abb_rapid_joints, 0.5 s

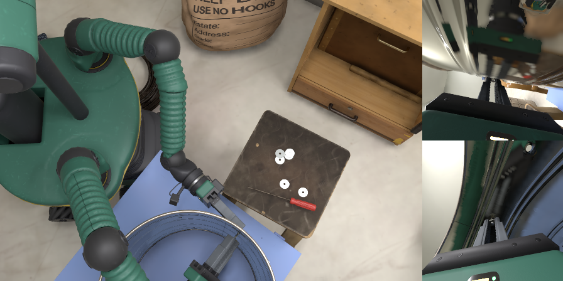R joints 63 49 4 94 72 100 91, 463 -413 802, 65 76 0, 43 -37 -82, 15. L joints -23 57 45 100 3 -60 -130, 486 -371 802, 66 -75 -1, 2 3 -100, 13. Torso joints 355. Base. Camera 403 -496 2012, 2 29 -96, 100 -5 0
T_ROB_R: MoveAbsJ [63.4,49.2,3.7,93.8,71.8,99.8,90.8], vmax, fine, tool0;
T_ROB_R: g_MoveTo 15.1;
T_ROB_L: MoveAbsJ [-22.6,57.5,45.4,100.5,2.7,-59.9,-130.3], vmax, fine, tool0;
T_ROB_L: g_MoveTo 13.3;
Set_torso [355.3];
Set_base [0.0,0.0,0.0];

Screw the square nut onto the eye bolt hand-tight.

T_ROB_R: MoveAbsJ [58.8,49.4,-2.5,93.4,74.6,103.3,154.7], vmax, fine, tool0;
T_ROB_R: g_MoveTo 0.0;
T_ROB_L: MoveAbsJ [-22.7,57.5,45.4,100.5,2.7,-59.9,-130.4], vmax, fine, tool0;
T_ROB_L: g_MoveTo 0.5;
Set_base [0.0,0.1,0.0];
